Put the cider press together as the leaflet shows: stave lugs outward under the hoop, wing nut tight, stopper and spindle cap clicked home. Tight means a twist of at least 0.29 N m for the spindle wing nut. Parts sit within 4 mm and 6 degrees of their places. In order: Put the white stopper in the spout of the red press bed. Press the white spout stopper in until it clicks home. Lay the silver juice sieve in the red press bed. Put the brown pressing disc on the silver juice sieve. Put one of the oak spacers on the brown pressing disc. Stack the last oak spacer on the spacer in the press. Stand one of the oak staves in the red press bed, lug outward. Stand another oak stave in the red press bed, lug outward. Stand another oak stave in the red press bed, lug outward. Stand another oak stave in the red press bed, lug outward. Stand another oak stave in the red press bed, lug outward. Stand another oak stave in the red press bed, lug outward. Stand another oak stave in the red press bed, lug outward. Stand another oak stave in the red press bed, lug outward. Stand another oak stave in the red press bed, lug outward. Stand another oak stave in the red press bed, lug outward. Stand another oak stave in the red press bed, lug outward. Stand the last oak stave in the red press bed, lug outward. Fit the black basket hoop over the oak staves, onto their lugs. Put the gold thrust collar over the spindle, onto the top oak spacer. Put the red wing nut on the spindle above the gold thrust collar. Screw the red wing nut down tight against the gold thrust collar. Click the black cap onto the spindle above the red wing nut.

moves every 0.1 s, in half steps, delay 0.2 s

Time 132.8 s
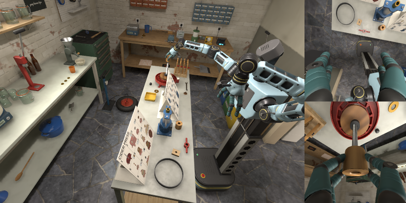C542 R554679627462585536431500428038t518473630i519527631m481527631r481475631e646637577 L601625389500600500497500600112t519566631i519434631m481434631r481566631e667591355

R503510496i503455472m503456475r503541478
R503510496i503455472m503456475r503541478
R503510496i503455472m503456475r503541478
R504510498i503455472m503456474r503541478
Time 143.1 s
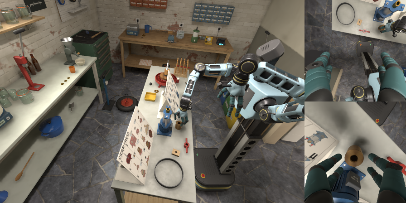C542 R572736459500600500552500414060t519462631i519538631m481538631r481462631e605652522 L601625388500600500497500600112t519566631i519434631m481434631r481566631e667591355

R502516504
R501532506500498500500
R501546506
R500544504
R502532504500500500500
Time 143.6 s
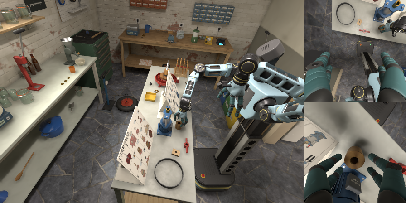C542 R572740460500600500552500415060t519462631i519538631m481538631r481462631e605654522 L602625388500600500497500600112t519566631i519434631m481434631r481566631e667591355

hold
hold
hold
hold
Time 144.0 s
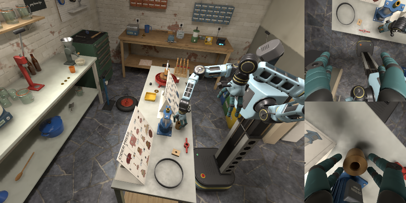C542 R572745460500600500552500415060t519462631i519538631m481538631r481462631e605657521 L602625388500600500497500600112t519566631i519434631m481434631r481566631e667591355

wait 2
Rt500512500i500488500m500488500r500512500
hold
Rt500512500i500488500m500488500r500512500
Rt500501500i500498499m500498499r500502500
Rt500509498i500485496m500485496r500515496
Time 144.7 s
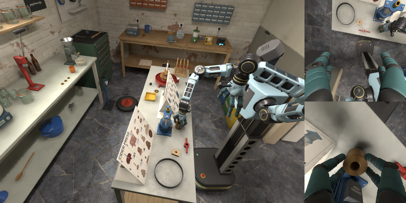C542 R572745460500600500552500415041t519472631i519529631m481529631r481471631e605657521 L601625388500600500497500600112t519566631i519434631m481434631r481566631e667591355

Rt500521492i500467486m500467486r500533487
Rt500531485i500454474m500454474r500546474
Rt500530486
R501484502
